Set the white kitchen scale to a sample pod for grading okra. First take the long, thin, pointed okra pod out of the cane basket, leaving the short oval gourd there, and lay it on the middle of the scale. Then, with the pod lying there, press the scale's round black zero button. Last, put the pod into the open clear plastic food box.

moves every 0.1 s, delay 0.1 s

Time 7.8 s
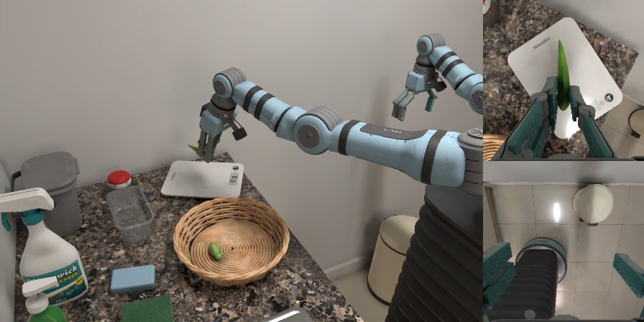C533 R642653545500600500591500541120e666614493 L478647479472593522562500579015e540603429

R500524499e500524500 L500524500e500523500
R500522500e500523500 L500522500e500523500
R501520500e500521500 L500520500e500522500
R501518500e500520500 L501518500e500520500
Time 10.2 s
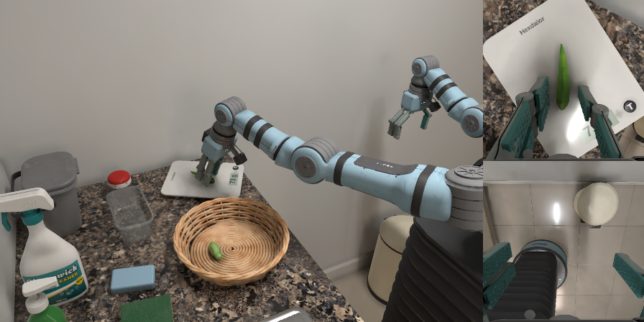C533 R642669545500600500591500541120e666631493 L478663479472593522561500579039e540620429

L513473515501503501500
L522481526501505501500
L529494534501507502500
L529507534502506502500
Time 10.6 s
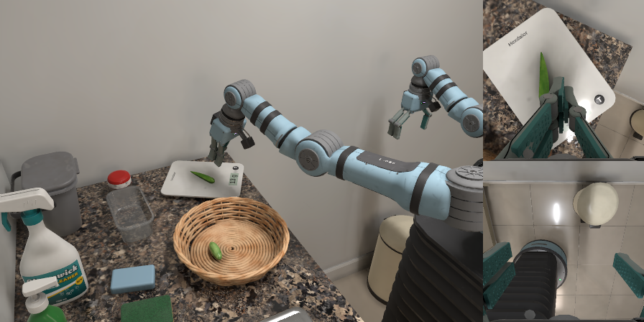C533 R642669545500600500591500541120e666631493 L485654487471592525566500575000e543618432

L524516528502505501500
L516517519501504501500
L509514511501503501500
L504507504
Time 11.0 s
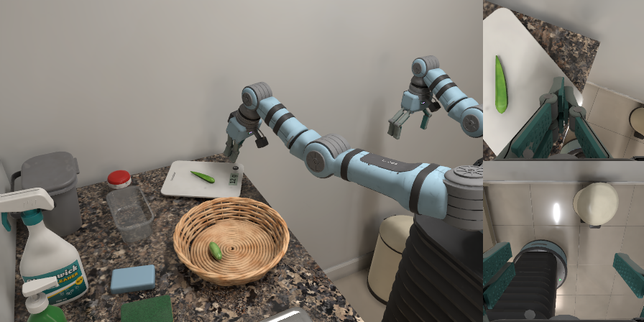C533 R642669545500600500591500541120e666631493 L494660498471591528571501571000e549623437

hold
hold
hold
L501505502500500499500
L502510503
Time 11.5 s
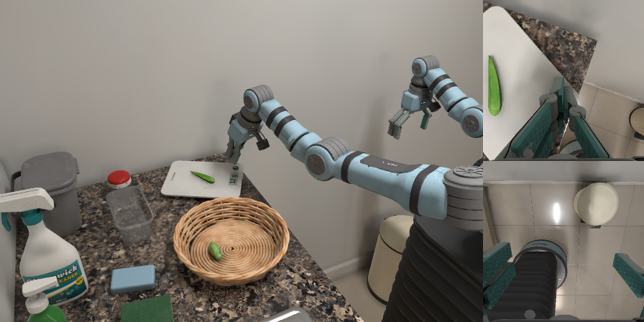C533 R642669545500600500591500541120e666631493 L495661498471591529571501570000e549625438

L502510502
L501507501
L500505500
L500504500
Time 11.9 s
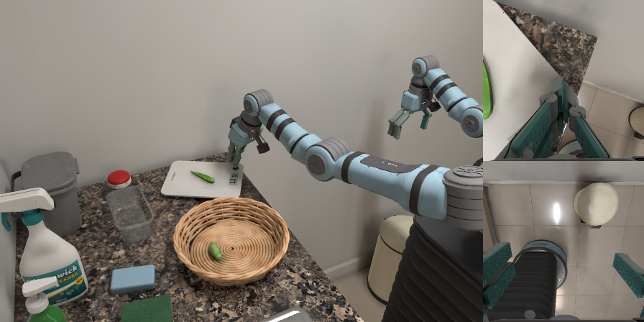C533 R642669545500600500591500541120e666631493 L495665499471591529571500570000e550626438

L500504500
hold
hold
L499496499
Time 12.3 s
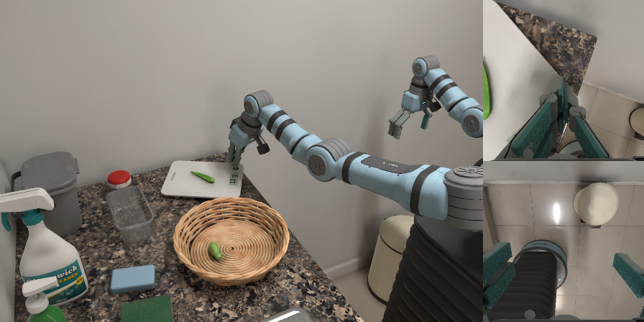C533 R642669545500600500591500541120e666631493 L495665499471591529571500570000e550626438

L497488496500500499500
L491482489500499500500
L484479482501497500539
L477483473500495500500
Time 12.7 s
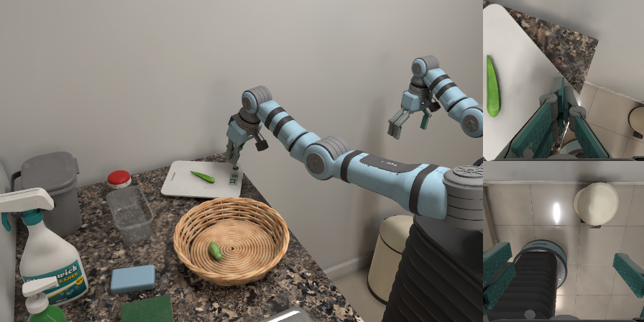C533 R642669545500600500591500541120e666631493 L494661497471591529571500570000e548624437

L472488467500495500500
L472495468500495500500
L476500473500496500500
L484505481
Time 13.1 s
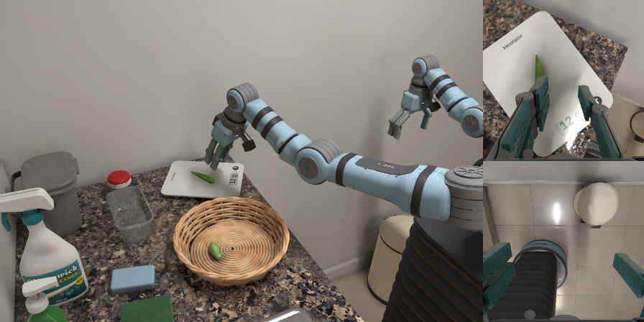C533 R642669545500600500591500541120e666631493 L483656485470591528566499575039e542623431

L492507489
L497504496
L499501499
L500500500500499500500
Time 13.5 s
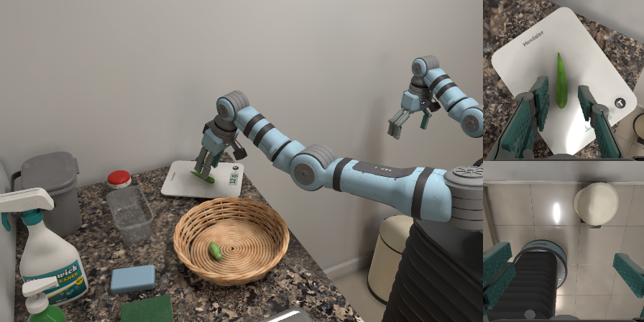C533 R642669545500600500591500541120e666631493 L478658479469591527565499576039e540624427

hold
hold
L499503501
L497507502
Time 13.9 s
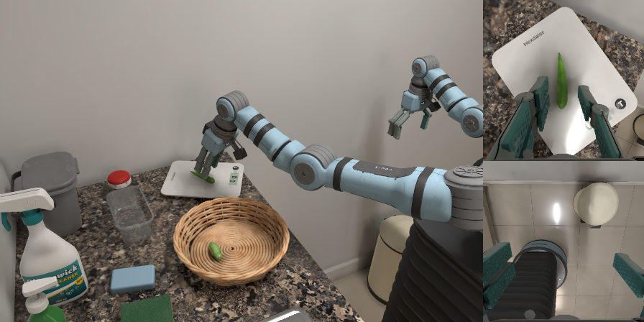C533 R642669545500600500591500541120e666631493 L478658479469591527564499577039e540624427

L496511503499500501500
L495513504
L496511503500499501500
L498507502
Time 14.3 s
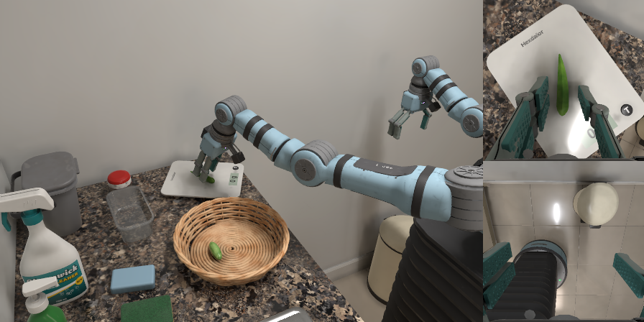C533 R642669545500600500591500541120e666631493 L476662481469591526564500577039e540621428

L499504501500500501500
L499501501500500501470
hold
L501500500
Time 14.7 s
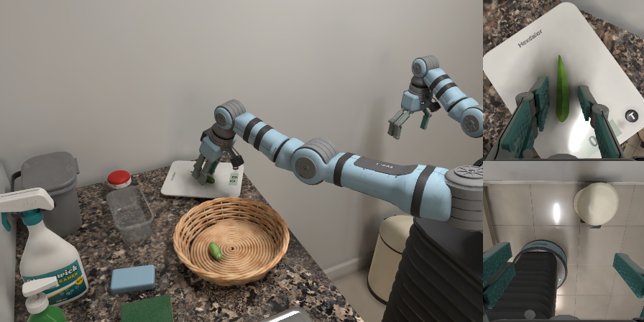C533 R642669545500600500591500541120e666631493 L475664481468591526564500577037e540621429

L501500499
hold
hold
L500500500500500500493
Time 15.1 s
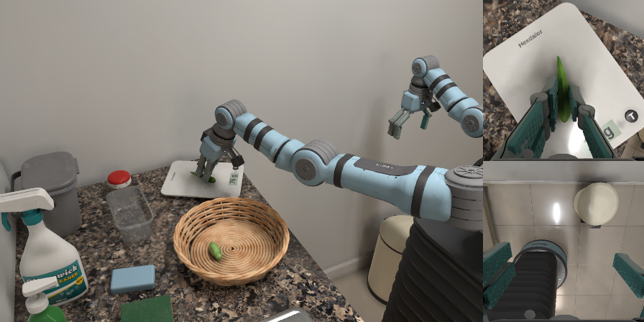C533 R642669545500600500591500541120e666631493 L476664481467591526563501577014e540622429

hold
hold
L499495498
L496489496
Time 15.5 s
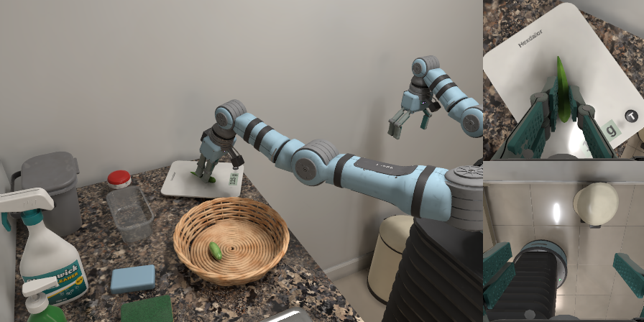C533 R642669545500600500591500541120e666631493 L476664481467591526563501577014e540622429

L492484491
L487481485501499502500
L481479478502499503500
L476479473502498504500
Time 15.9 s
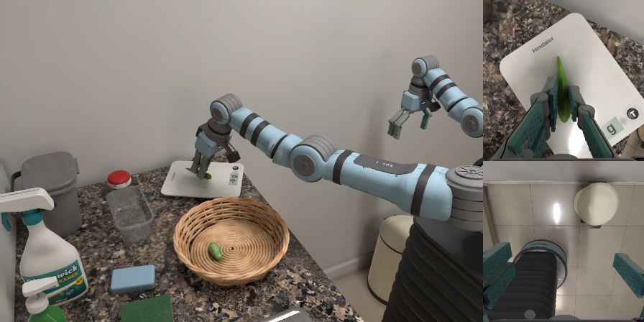C533 R642669545500600500591500541120e666631493 L472658478466590527563501578014e539619427

L472479468503497506500
L470480465503497507500
L469483465503497507500
L468487464504497508500
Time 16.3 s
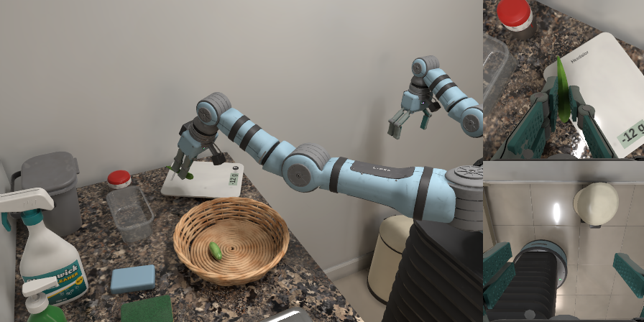C533 R642669545500600500591500541120e666631493 L461649465459586529561502580014e534619418

L467491463504496508500
L467495463504496508500
L470500467503497507500
L474505471502497506500
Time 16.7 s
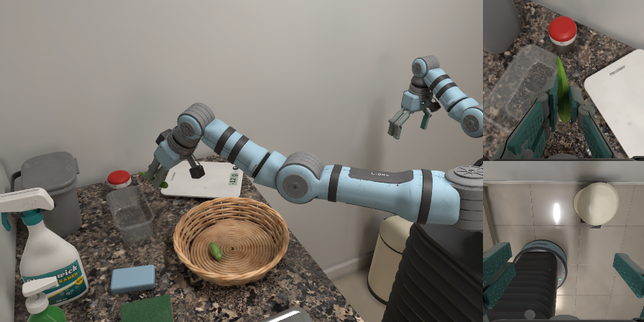C533 R642669545500600500591500541120e666631493 L447646449449580532556503582014e529618408

L481507479502498505500
L487507486
L494504494500499502500
L499501499500499501500
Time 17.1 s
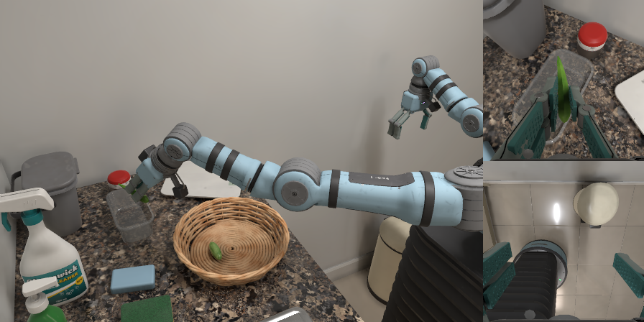C533 R642669545500600500591500541120e666631493 L438648439444576533555504584014e527616403

hold
hold
L498506497500502501500
L495512494501504503500
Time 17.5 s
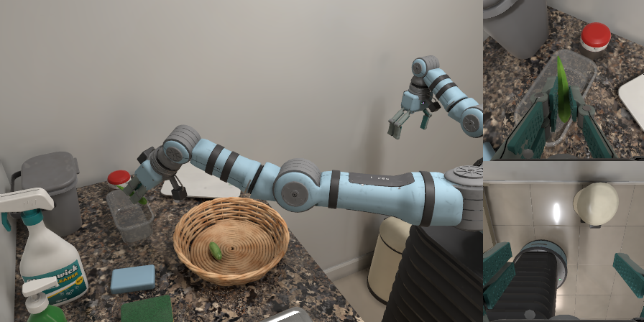C533 R642669545500600500591500541120e666631493 L438649439442575532554505584014e527617403

L493518492501506505500
L492522491501508506500
L493521492501506505500
L496517495501503503500
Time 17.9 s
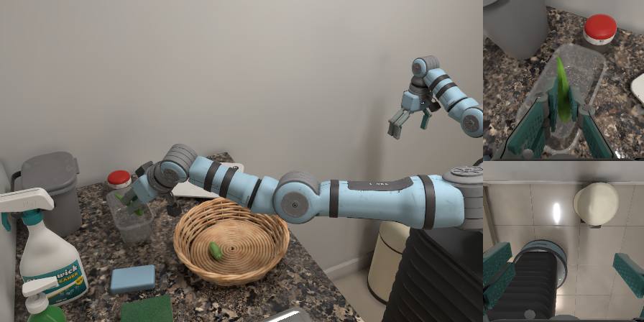C533 R642669545500600500591500541120e666631493 L435656436441571538560508579014e527622398

L498512497
L500508499499500501511
L501504500499500500500
hold
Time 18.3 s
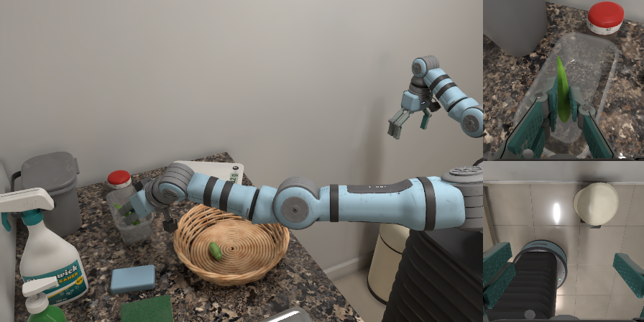C533 R642669545500600500591500541120e666631493 L434662435440569540562509578018e527624397

hold
hold
hold
L501495499
L504489497
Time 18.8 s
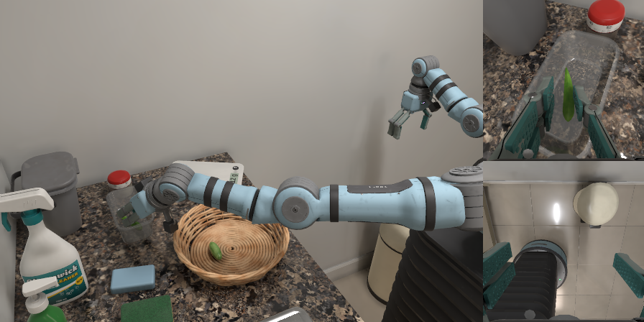C533 R642669545500600500591500541120e666631493 L434662435440570540562509578025e527624397

L508482495
L510476494500501500540
L512465494501501500540
L514458495501501500540
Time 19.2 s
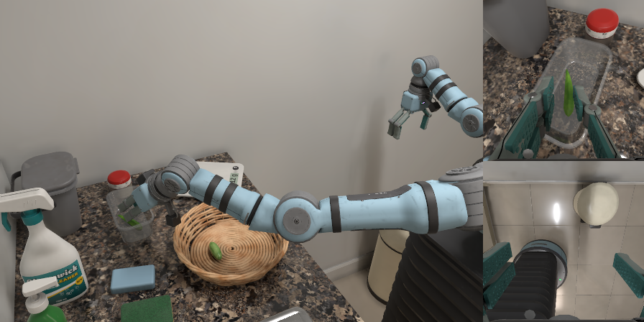C533 R642669545500600500591500541120e666631493 L437655433440569540562510578025e527628391

L514455497500500499534
L512459500
L511469500
L510482499
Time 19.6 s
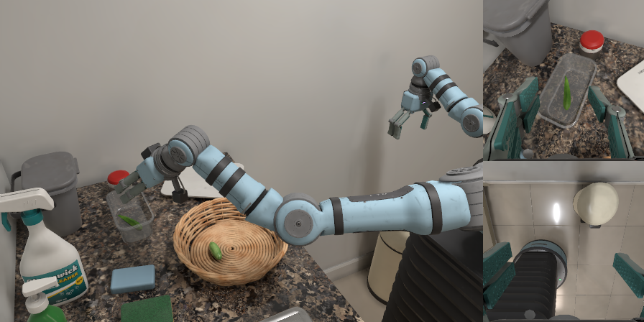C533 R642669545500600500591500541120e666631493 L442637432440569539562509578065e526624388

L506492499
hold
hold
hold
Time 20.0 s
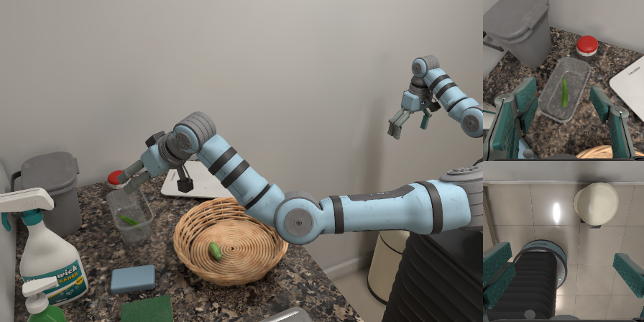C533 R642669545500600500591500541120e666631493 L445632431440570540562509578070e526623387

hold
hold
hold
hold
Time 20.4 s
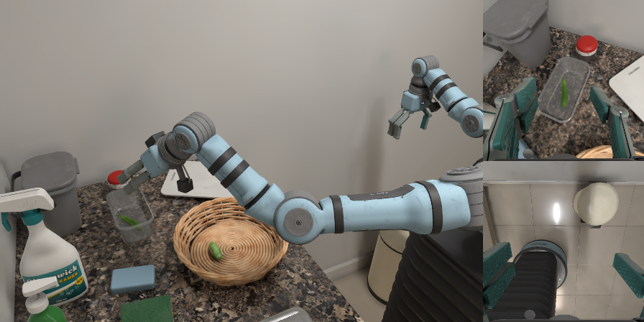C533 R642669545500600500591500541120e666631493 L445632432440570540562509578070e526623387

hold
hold
hold
hold
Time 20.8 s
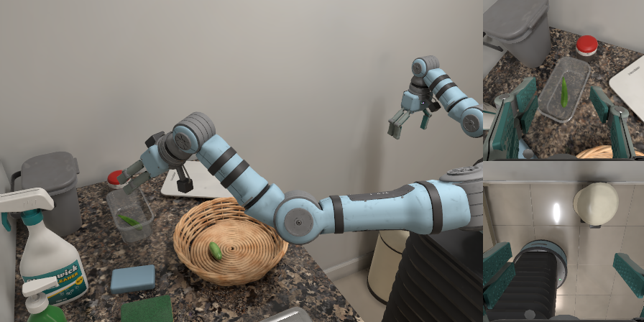C533 R642669545500600500591500541120e666631493 L445632431440570540562509578070e526623387

done
